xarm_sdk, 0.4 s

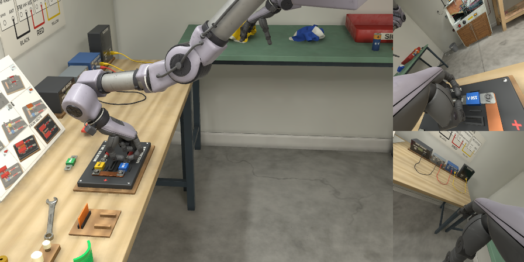R 408 -474 183, 0 0 -100, 100 0 0, 96, tips 15 -12 123, 26 105 124, 5 106 125, -16 106 122, -40 102 103. L 457 322 33, 1 0 -100, 64 77 1, 1, tips 16 -35 107, 22 -58 109, 5 -44 69, -11 -40 62, -27 -39 56. Base. Camera -304 1189 704, 46 -76 -46, -86 -50 -3
right.set_servo_cartesian([407.9, -473.9, 183.0, 180.0, 0.1, 90.0])
right.set_gripper_position(850)
right.move_thumb(15.0, -12.1, 123.1)
right.move_index(25.9, 105.4, 124.4)
right.move_middle(5.0, 106.3, 125.3)
right.move_ring(-16.1, 106.2, 121.7)
right.move_little(-39.7, 102.0, 103.2)
left.set_servo_cartesian([456.7, 321.7, 33.2, 179.6, 0.4, 140.6])
left.set_gripper_position(6)
left.move_thumb(15.6, -35.0, 107.0)
left.move_index(21.9, -57.7, 108.9)
left.move_middle(5.0, -43.5, 69.2)
left.move_ring(-11.4, -40.4, 61.6)
left.move_little(-27.4, -38.7, 55.6)
base.move(0.0, 0.0, 0.0)

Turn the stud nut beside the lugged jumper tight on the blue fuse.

right.set_servo_cartesian([407.6, -474.1, 183.2, 180.0, 0.0, 90.0])
left.set_servo_cartesian([454.4, 319.7, 33.3, 179.9, 0.1, 121.6])
left.set_gripper_position(0)
left.move_thumb(16.2, -39.9, 106.3)
left.move_index(20.8, -50.4, 107.1)
left.move_middle(5.0, -43.5, 68.2)
left.move_ring(-11.4, -41.4, 60.6)
left.move_little(-27.1, -38.8, 54.8)
